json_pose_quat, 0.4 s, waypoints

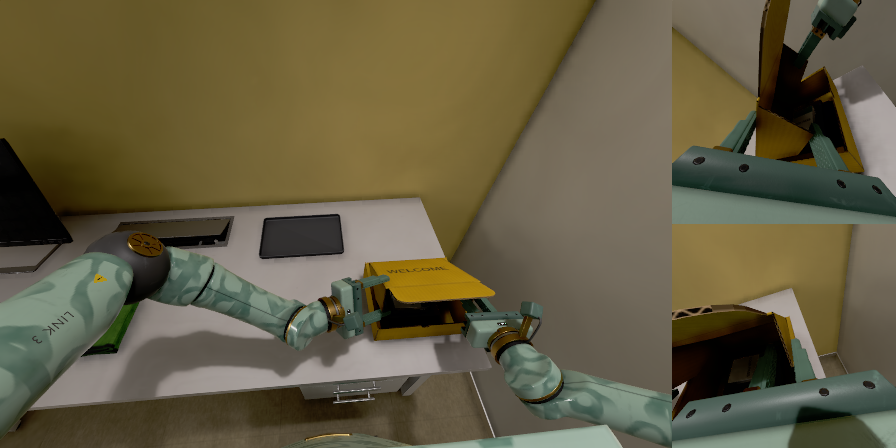R 379 -337 137, 92 -1 -39, -3 -100 -5, 22. L 395 -139 144, 34 -91 -25, -62 -1 -78, 69. Base. Head -5 48. Camera 120 -7 703, 67 -6 -74, -9 -100 0
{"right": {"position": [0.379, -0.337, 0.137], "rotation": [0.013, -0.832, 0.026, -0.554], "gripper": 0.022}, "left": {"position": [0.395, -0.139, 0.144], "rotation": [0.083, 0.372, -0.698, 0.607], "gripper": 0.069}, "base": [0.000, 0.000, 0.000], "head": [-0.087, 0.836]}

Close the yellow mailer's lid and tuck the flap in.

{"right": {"position": [0.342, -0.359, 0.157], "rotation": [0.004, -0.836, 0.015, -0.548]}, "left": {"rotation": [0.080, 0.370, -0.698, 0.608], "gripper": 0.061}}
